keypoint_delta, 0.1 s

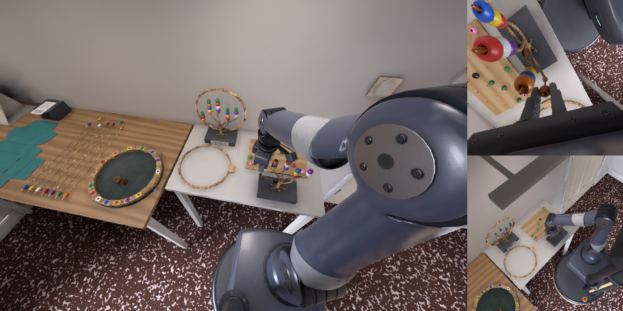R 110 532 339, 0 100 -1, -44 -1 -90, 19. Base. Camera 714, 0 81 59, 100 0 0

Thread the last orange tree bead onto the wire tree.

R500517499496501492505501510 B500500500
